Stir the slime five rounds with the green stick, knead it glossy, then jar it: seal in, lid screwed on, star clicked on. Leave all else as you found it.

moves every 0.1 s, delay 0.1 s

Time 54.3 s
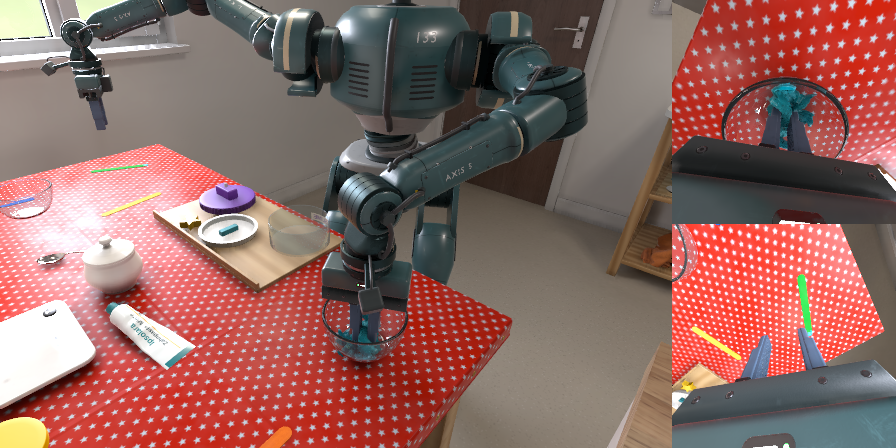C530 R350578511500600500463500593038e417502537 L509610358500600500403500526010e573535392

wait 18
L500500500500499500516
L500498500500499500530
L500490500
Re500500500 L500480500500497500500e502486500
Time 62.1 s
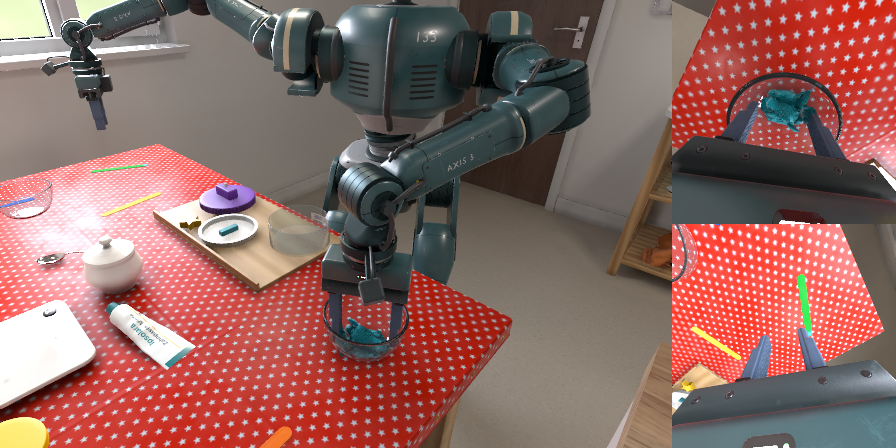C530 R350578511500600500463500593038e417502537 L510607358500600500403500526065e573533392

L500508499500500500483
L500505500500499500490
L500505500500499500480
hold
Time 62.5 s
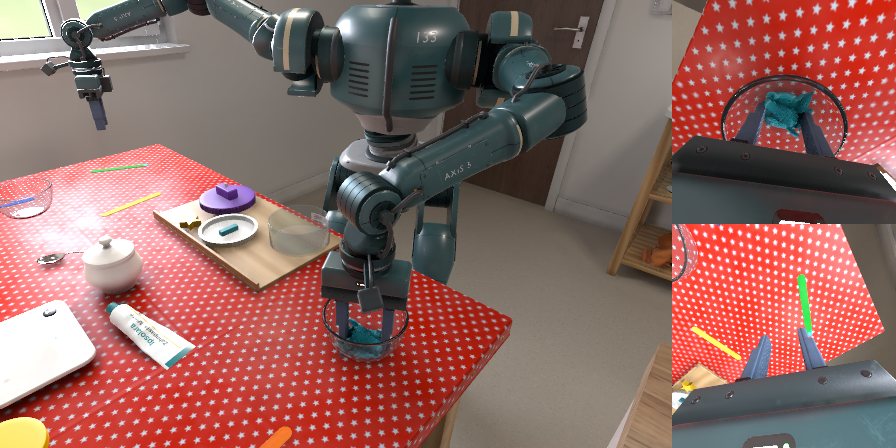C530 R350578511500600500463500593038e417502537 L509609358500600501403500525047e573534392

hold
hold
hold
L500501499500500500490
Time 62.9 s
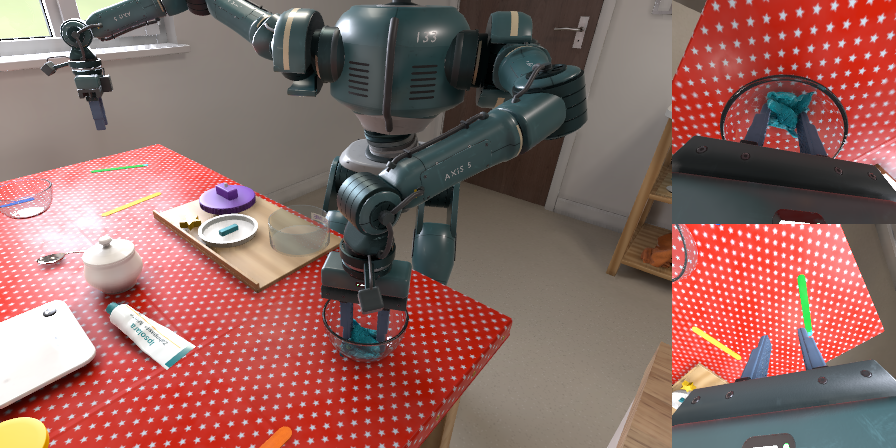C530 R350578511500600500463500593038e417502537 L509610358500600500403500525036e573534392

L500501499500500500490
L500501500500500500496
hold
L500501500500500500490
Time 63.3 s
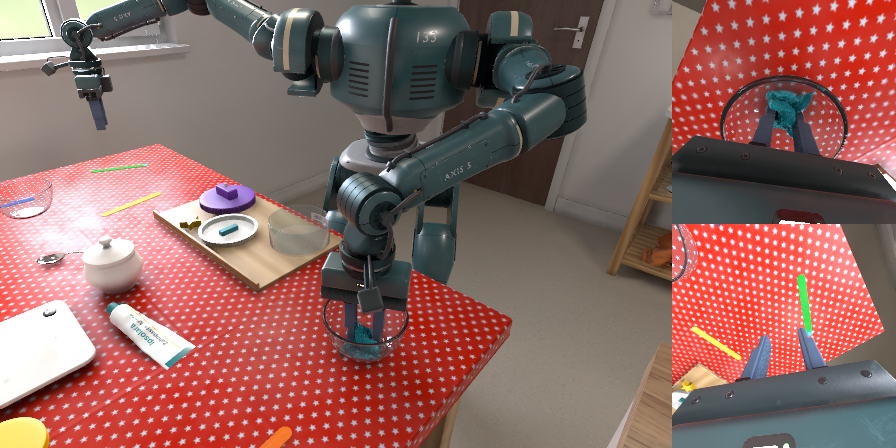C530 R350578511500600500463500593038e417502537 L509610358500600500403500526024e573534392

L500501500500500500490
L500502500500500500496
hold
hold
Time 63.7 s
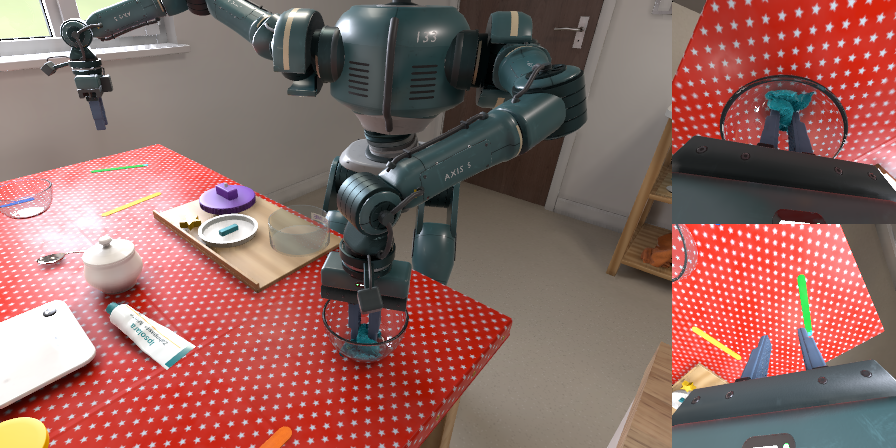C530 R350578511500600500463500593038e417502537 L509610358500600500403500526012e573534392

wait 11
L501501500500499500513
L501500500
L500498499500500500525
L500489499
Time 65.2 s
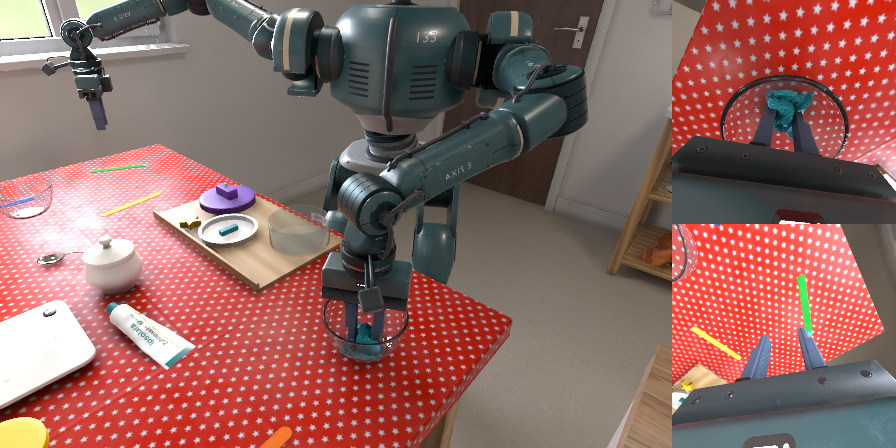C530 R350578511500600500463500593038e417502537 L510610358500600500403500525033e573534392

L499480500500497500500
L500475500500482500500
L500475500500465500494e503481501
L500480500500451501500e501483500
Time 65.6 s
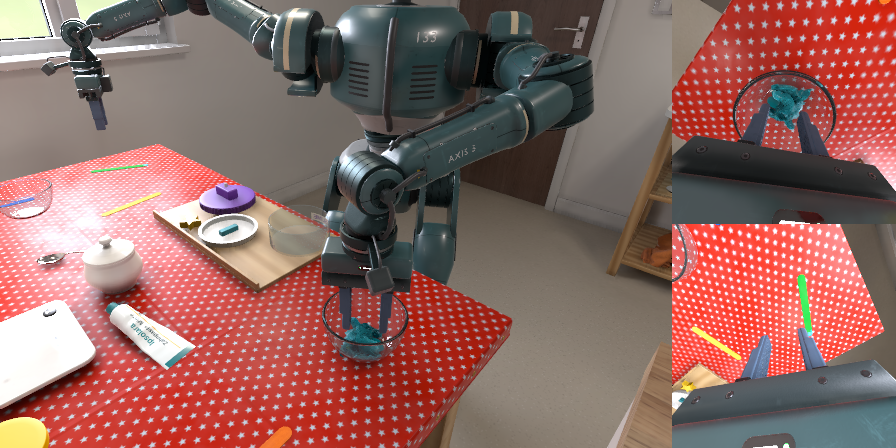C530 R350578511500600500463500593038e417502537 L510600358500600500400500501039e574529392

L500487500500444500483e500489501
L500496500500441500500e499494501
L500501500500440500488e499496501
L500507500499443500500
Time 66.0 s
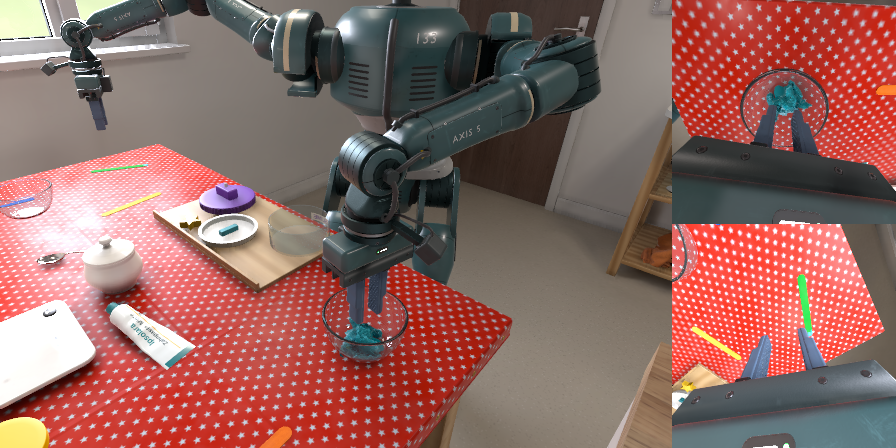C530 R350578511500600500463500593038e417503537 L509597358500600500433500426013e574525392

L500512500499449500500
L500518500500469500500
L500520500500488500500e496509500
L500520500e495509500
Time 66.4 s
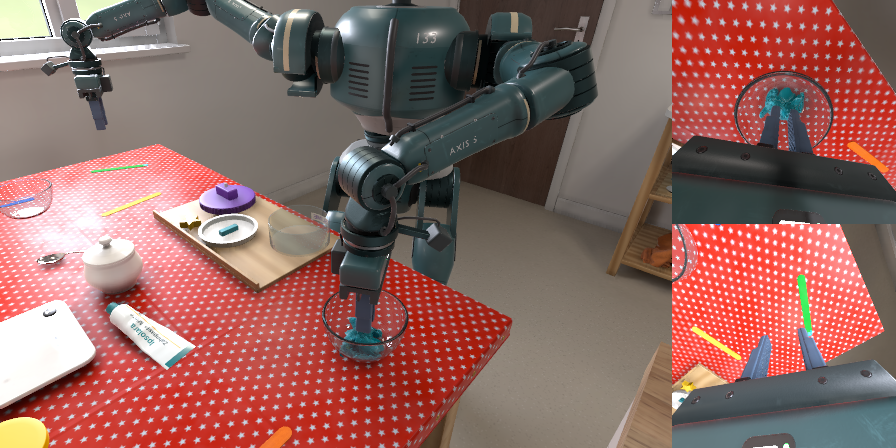C530 R350578511500600500463500593038e417503537 L509604358500600500475500403013e573528392

L500515500e497508500
L500505500e499502500
L501495500500501500514
L501490500
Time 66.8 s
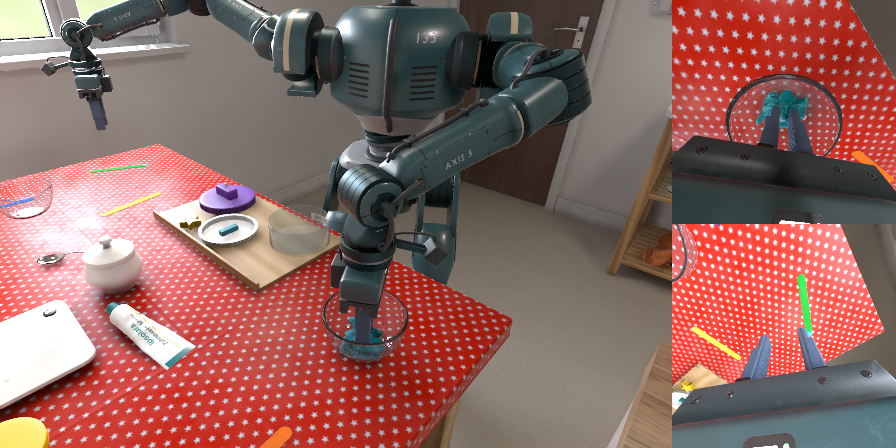C530 R350578511500600500463500593038e417502537 L509606358500600500475500403014e573529392

L501490500500500500527
L500493500
L499496500500500500522
L499500500
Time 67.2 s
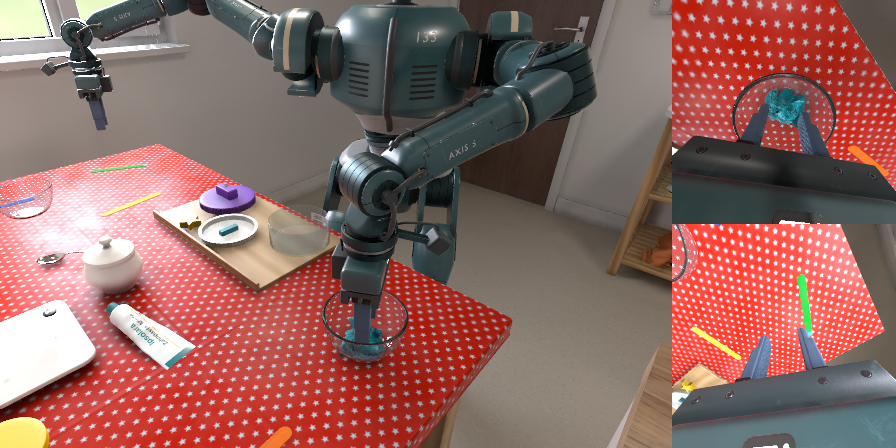C530 R350578511500600500463500593038e417502537 L510603358500600500475500403050e573527392

L500502500500500500516
L500506500
L500509500500500500509
L500511500
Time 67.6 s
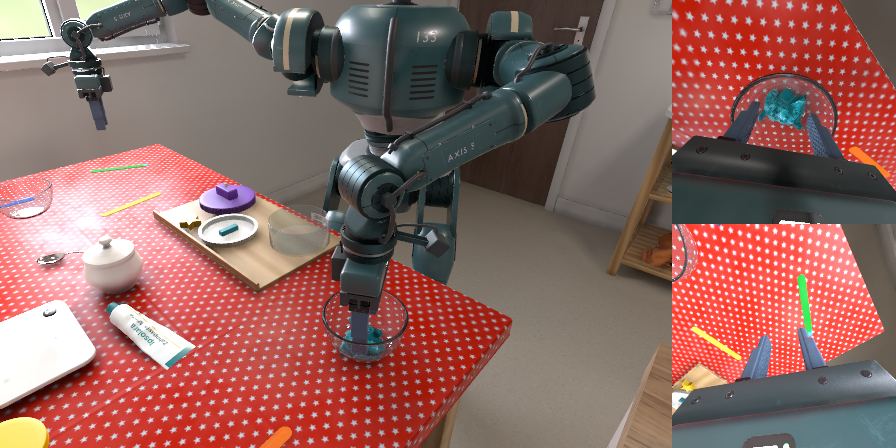C530 R350578511500600500463500593038e417502537 L509605358500600500475500403072e573529392

L500511500500500500485
L501511500
L501512500501500500490
L500507500500500500481
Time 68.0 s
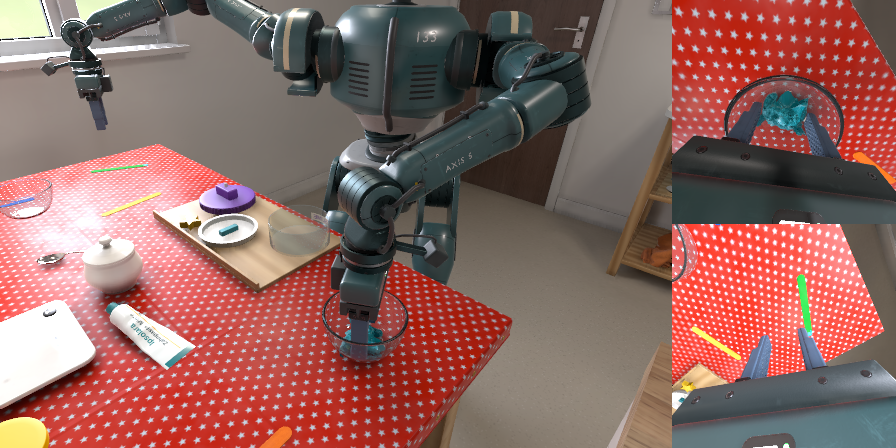C530 R350579511500600500463500593038e417502537 L509609358500600500475500403058e572531392

L500505501500500500490
L500505501500500500490
L500502500500500500490
L500502500500500500490
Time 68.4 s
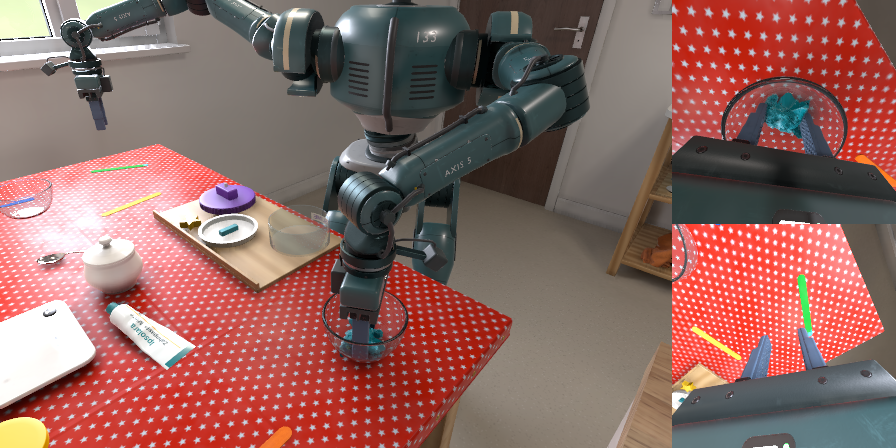C530 R350578511500600500463500593038e417502537 L509610358500600500475500403039e572531392

L500502500500500500490
L500502500500500500490
hold
L500501500501500500497
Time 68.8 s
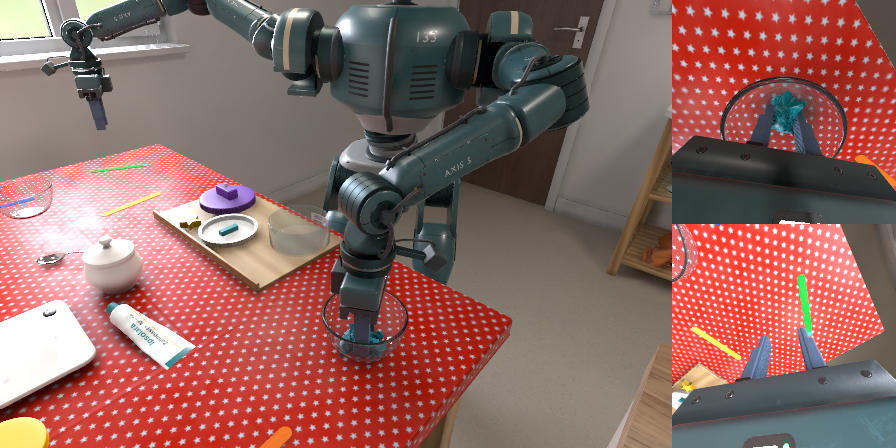C530 R350578511500600500463500593038e417502537 L509610358500600500475500403028e572531392

hold
hold
L501502501500500500490
L501502501500500500490
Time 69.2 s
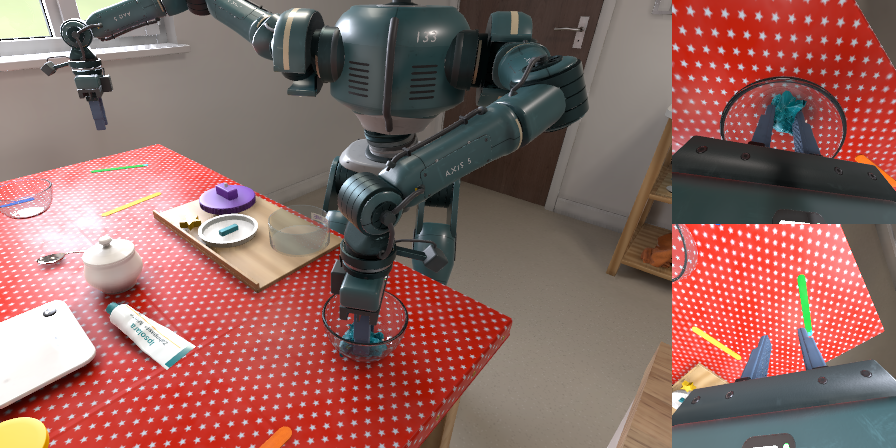C530 R350578511500600500463500593038e417502537 L509610358500600500475500403017e572532392

L500502500500500500494
L500502500
L500502500500500500514
L500500500
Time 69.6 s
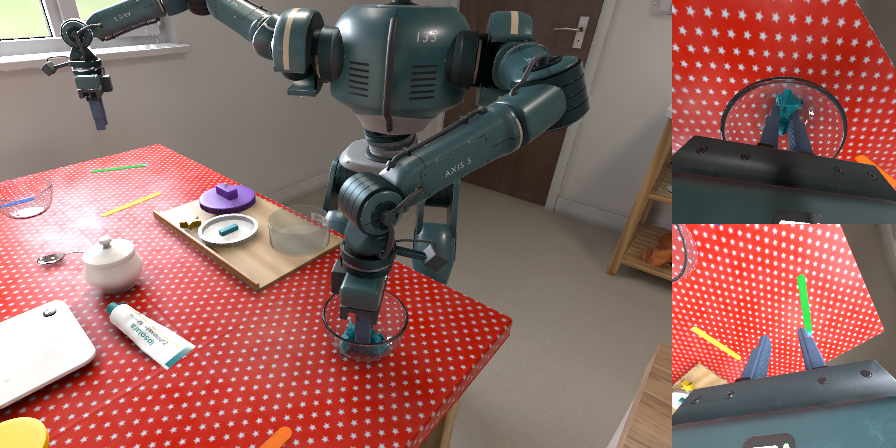C530 R350578511500600500463500593038e417502537 L509610358500600500475500403016e572532392

L500497500500501500525
L500491500500509500500
L500485500500519500521e502490500
L500483500500536500500e503489500
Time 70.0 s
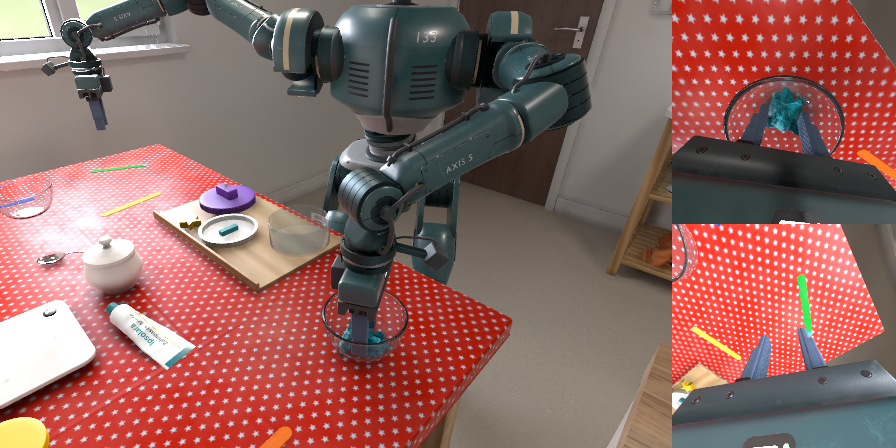C530 R350578511500600500463500593038e417503537 L509606358500600500462500408050e573530392

L500486500501551500510e502494500
L500492500501559499500e501500500
L500498500500561499500e502504500
L500500500500561500500
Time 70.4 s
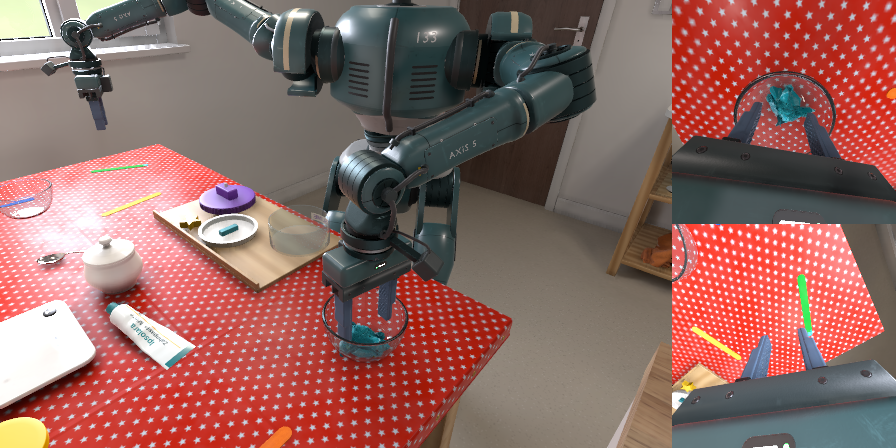C530 R350578511500600500463500593038e417502537 L509602358500600500407500463060e574529392

L500503500500557500500
L500507500500541500500e500504500
L500512500500523500512
L500513500500510500500
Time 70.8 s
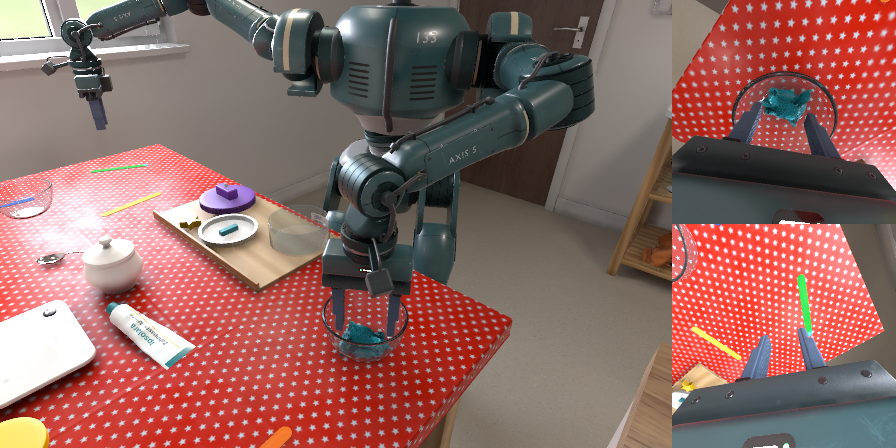C530 R350578511500600500463500593038e417502537 L509605358500600500403500523062e574531392

L500511500500503500497
L500508500
L500508500500500500484
L500504500
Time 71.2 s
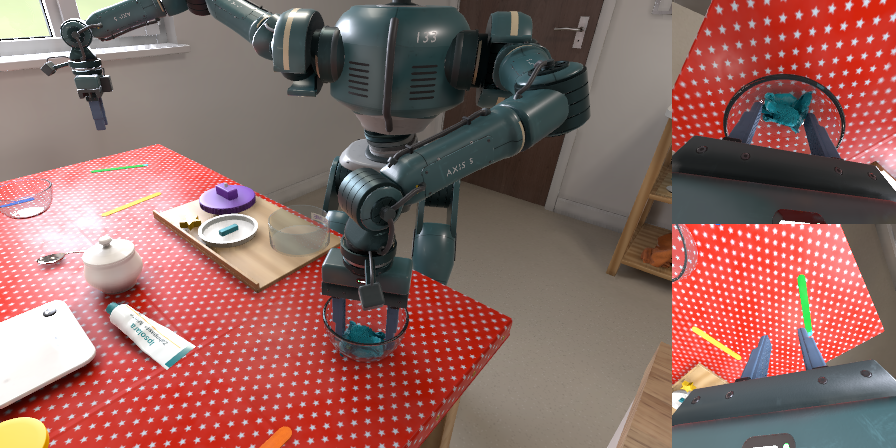C530 R350578511500600500463500593038e417502537 L510609358500600500403500526051e573533392

L500503500500500500485
L500502500
L500502500
hold
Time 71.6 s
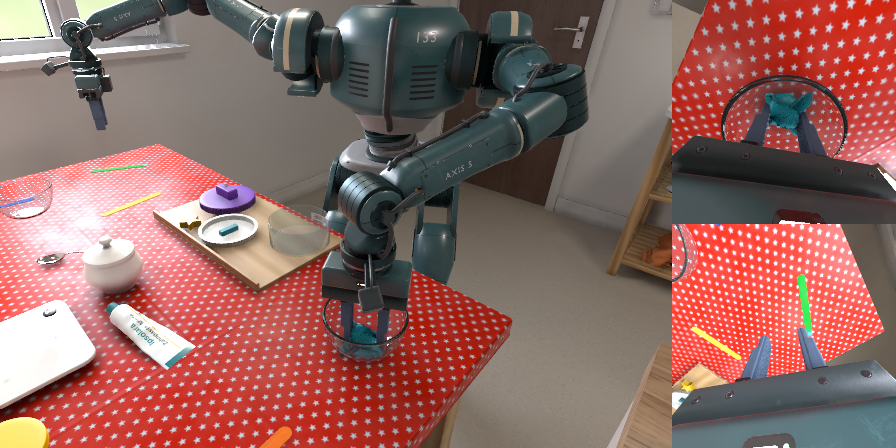C530 R350578511500600500463500593038e417502537 L509609358500600500403500526036e573534392

L500502500500499500490
L500502500500499500490
L500502500500500500496
hold
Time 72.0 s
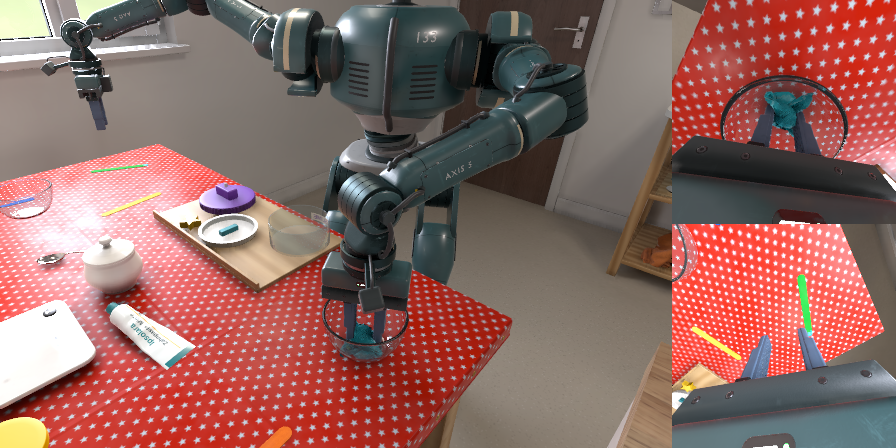C530 R350578511500600500463500593038e417502537 L509610358500600500403500525024e573534392

L500501500500500500490
L500501500500500500490
L501502500500500500496
hold
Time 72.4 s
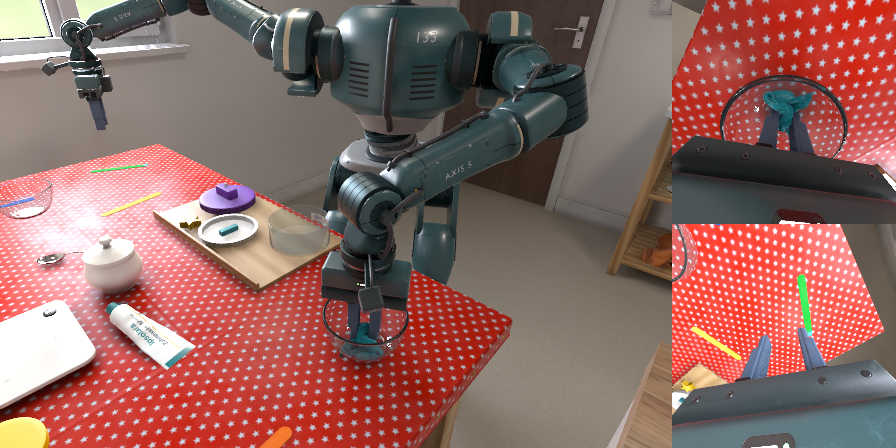C530 R350578511500600500463500593038e417502537 L509610358500600500403500525013e573534392

hold
L500502500
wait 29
L500500500500500500514
L500498500500500500528
L500490499
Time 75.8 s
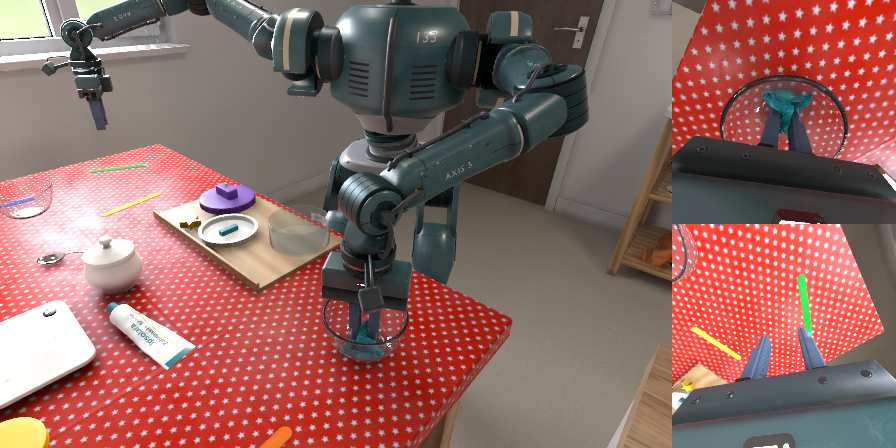C530 R350578511500600500463500593038e417502537 L509610358500600500403500525019e574534392

L500481499500498500500
L500475500500491500500
L499475500500483500493
L500480500501476500500e501486501
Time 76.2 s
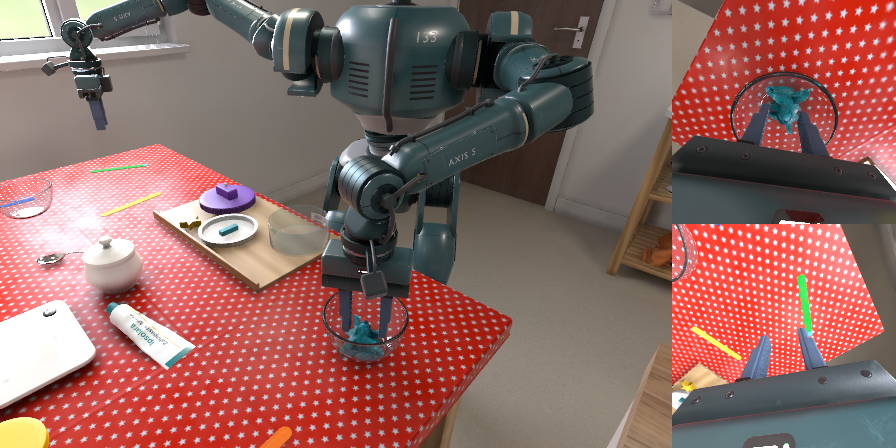C530 R350578511500600500463500593038e417502537 L509602358500600500401500517040e575529392

L500488500501472500483e498488501
L500495500500470500500
L500501500500470500488
L500508500500472500500
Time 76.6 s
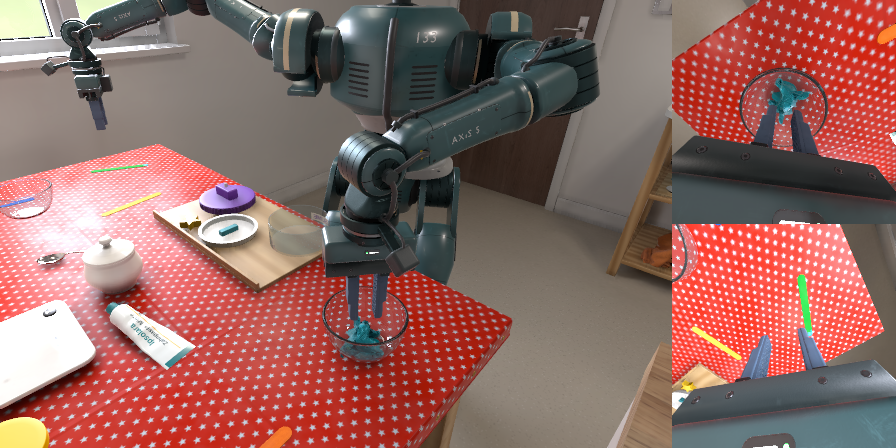C530 R350578511500600500463500593038e417502537 L509597358500600500403500476018e574526392

L500513500500475500500
L500517500500485500500
L500519500
L500519500500499500500
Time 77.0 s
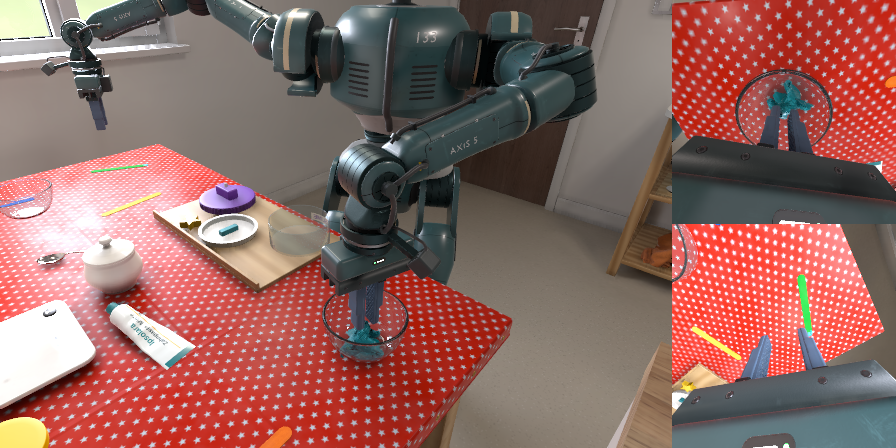C530 R350578511500600500463500593038e417502537 L509603358500600501414500450013e574530392

L500516500
Re500501500 L500506500e498499500
L500495500500501500514e500494500
L500490500e502494500
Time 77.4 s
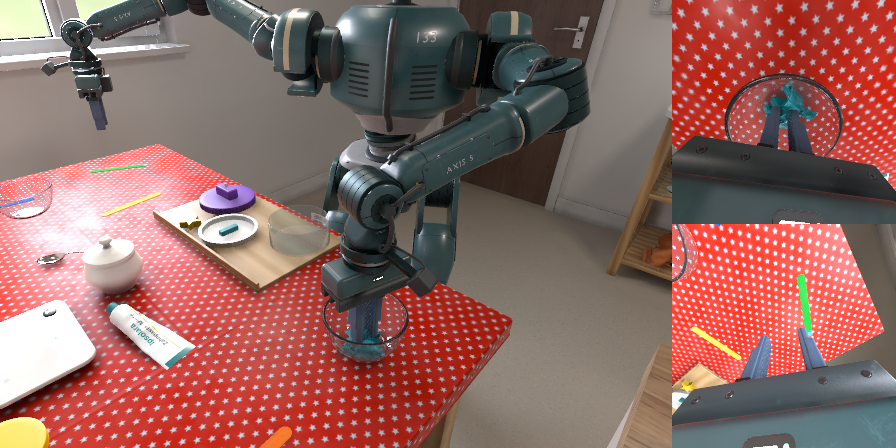C530 R350579511500600500463500593038e417503537 L509607358500600500414500449013e573531392

L501490500500500500526e502493500
L501493500e501494500
L500496500500500500522e501498500
hold
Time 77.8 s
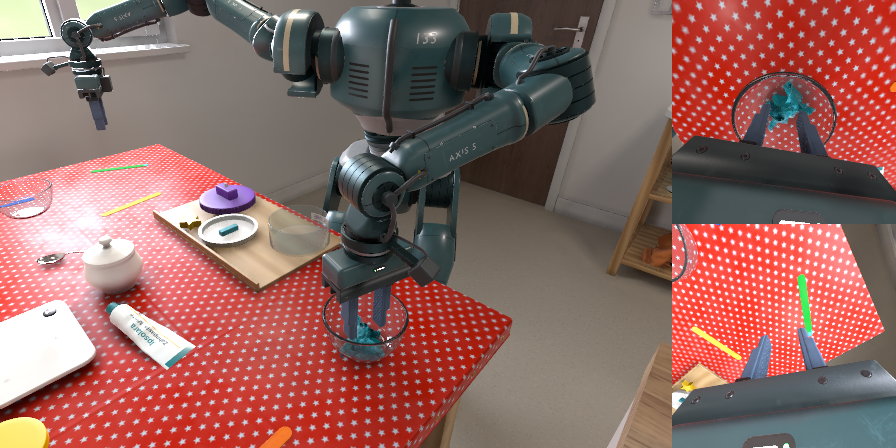C530 R350578511500600500463500593038e417503537 L509603358500600500414500449046e574529392

L500503500500500500516
L500506500
L500509500500500500508
L500511500
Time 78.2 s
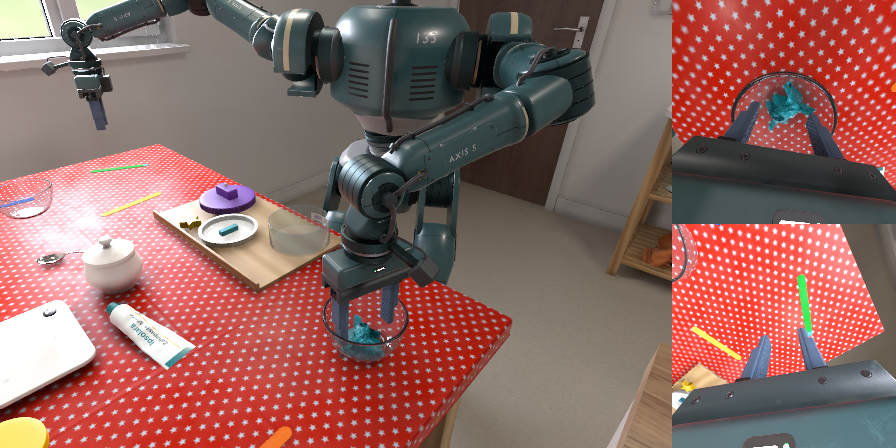C530 R350578511500600500463500593038e417503537 L509605358500600501414500449070e574530392

L500511500500500500485
L500511500
L500510500500500499475
L500505500
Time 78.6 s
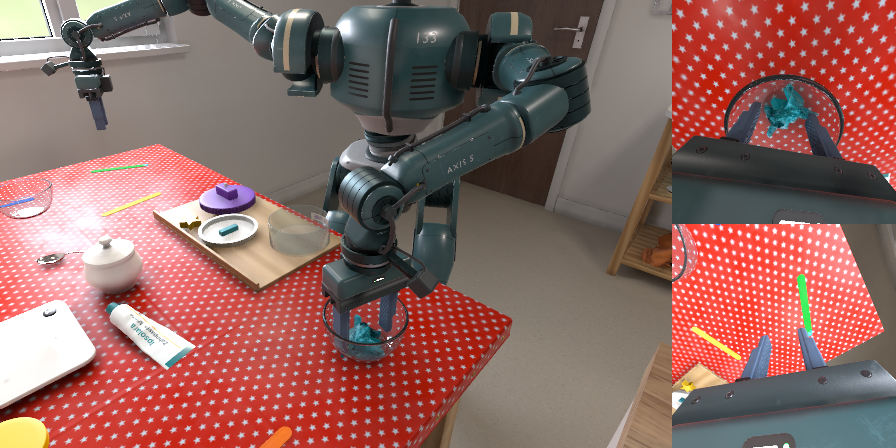C530 R350579511500600500463500593038e417503537 L509609358499600500414500449054e573532392

R500500500 L500503500500500500490
L501503500500500500490
L501502500500500500490
L501502500500500500494
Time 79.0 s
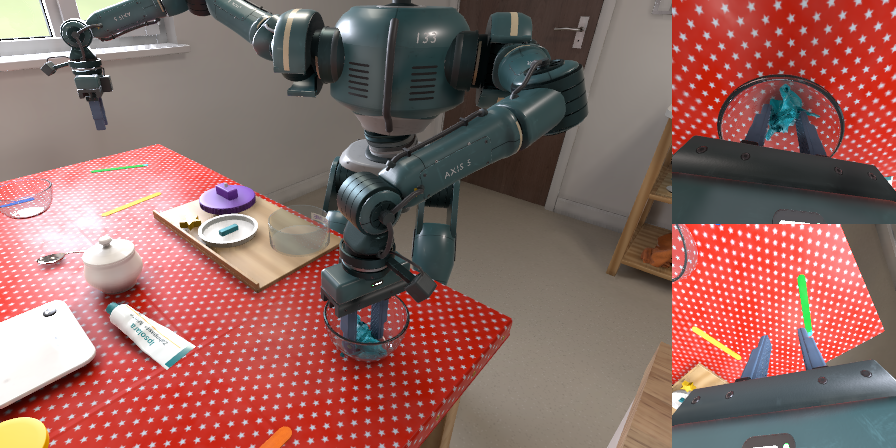C530 R350579511500600500463500593038e417503537 L509610358500600500414500450030e573533392

hold
hold
L501502500501500500490
L501502500501500500490
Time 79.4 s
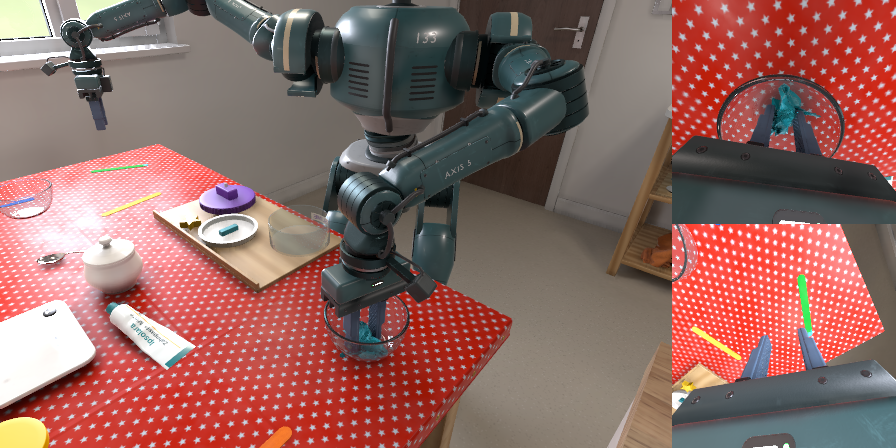C530 R350579511500600500463500593038e417503537 L509610358499600500414499450023e573533392

L501502500500500499492
hold
L501502500500499500514
L501500500
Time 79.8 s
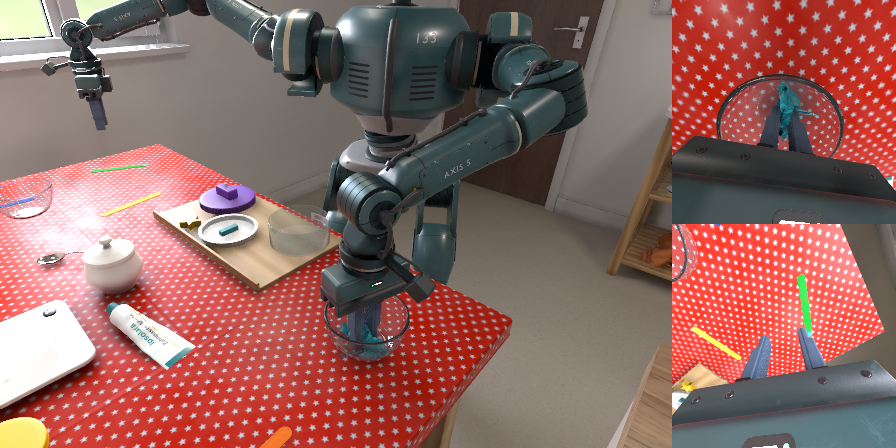C530 R350579511500600500463500593038e417503537 L509610358500600500414500450015e573533392

L501498500500498500522
L500491500500492500500
L500484500500481500520
L500482500500464500500e499485500
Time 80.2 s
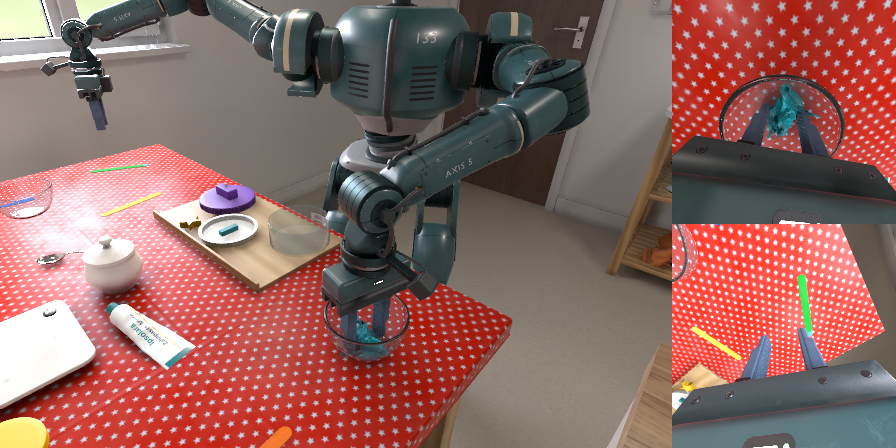C530 R350579511500600500463500593038e417503537 L509607358500600500418500442045e574531392

L500486500500449500512e499486501
L500492499500441500500e498491501
L500498500500439500500e498495501
L500500500500439501500
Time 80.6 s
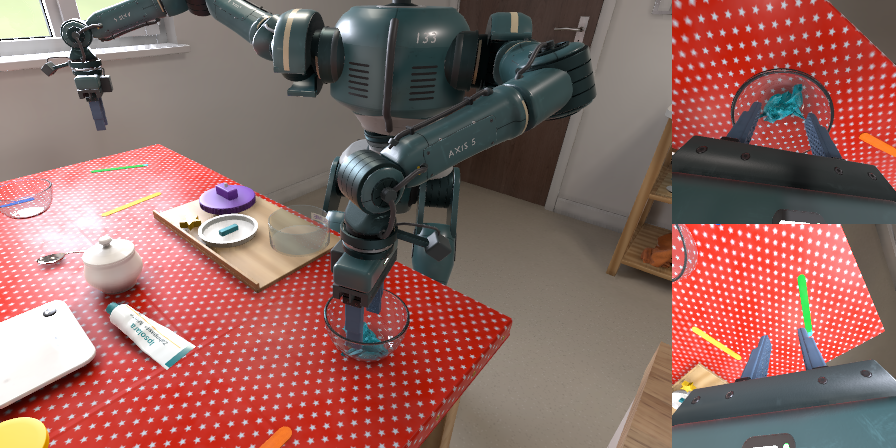C530 R350579511500600500463500593038e417503537 L509602358500600500478500402062e573527393

L500503500499443501500e497496500
L501507499500459500500
L500510500500477500512
L500512500500490500500
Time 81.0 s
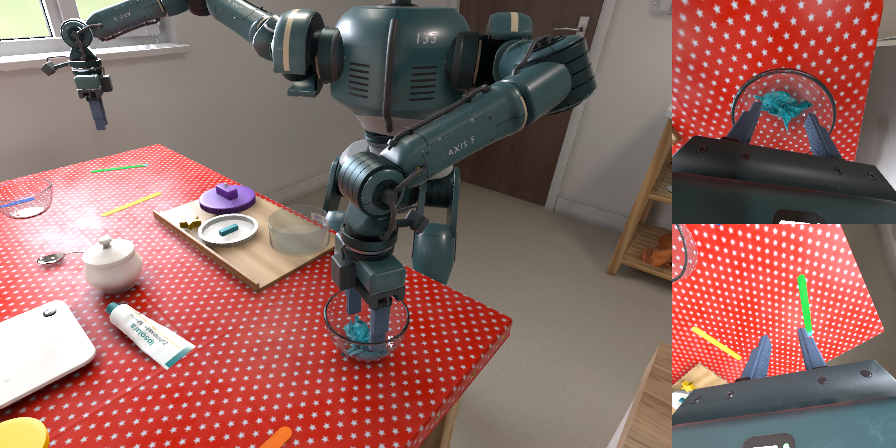C530 R350579511500600500463500593038e417503537 L509604358500600500546500411063e572527393

L500511500500497500494
L500511501
L500510500500501500481
L500505500
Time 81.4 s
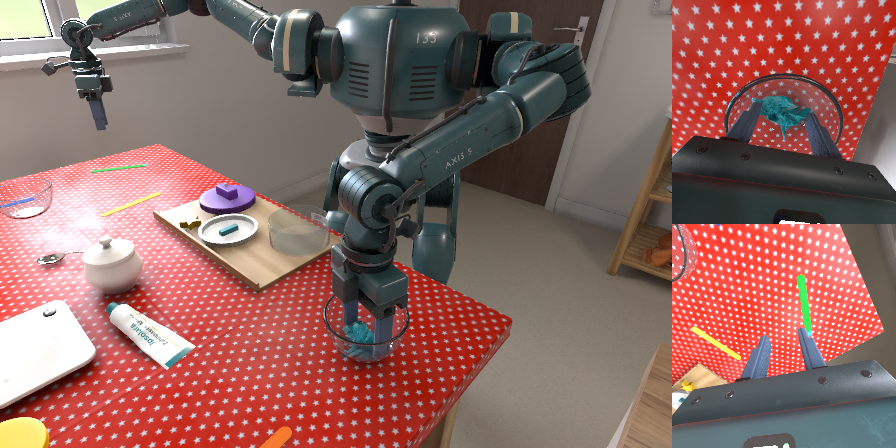C530 R350579511500600500463500593038e417503537 L509608358500600500551500414058e571529393

L500504500500501500490
L500503500501500500490
L499502501501500500490
L500502501500500500490
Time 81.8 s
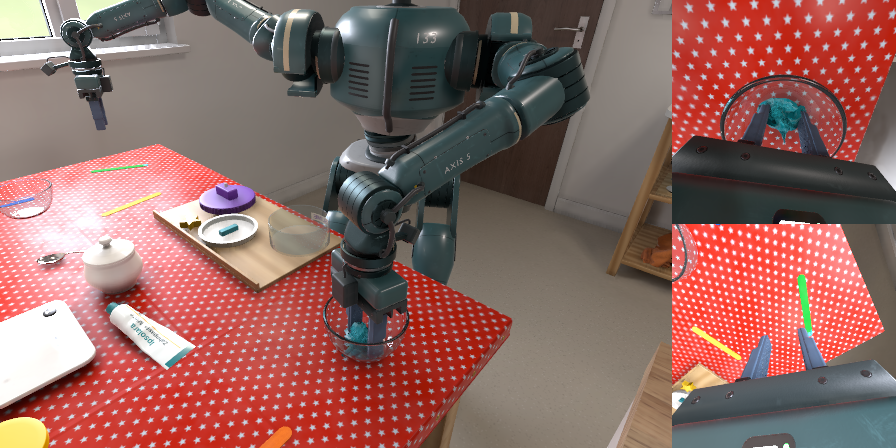C530 R350578511500600500463500593038e417503537 L509609358500600500551500414035e571529393

L500502500500500500490
L500502500
L499502501500500500490
L500502501500500500490
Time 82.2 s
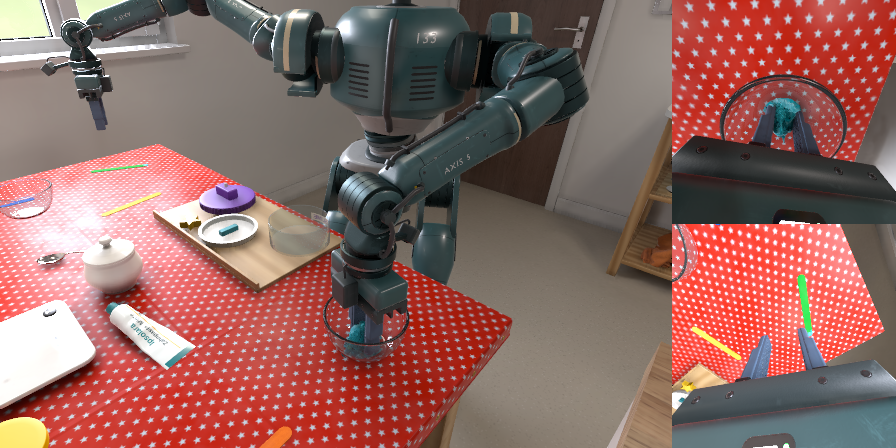C530 R350578511500600500463500593038e417503537 L509610358500600500551500414021e571529393

L500502500500501500495
hold
hold
hold
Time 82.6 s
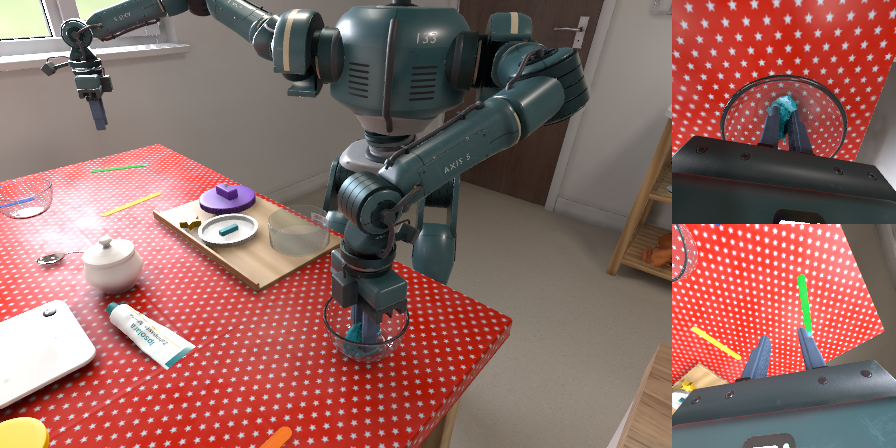C530 R350578511500600500463500593038e417503537 L509610358500600499550499414012e571529393

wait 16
L500500501501500500514
L500498501501501500529
L500491500500508500500
L500484499500519500532
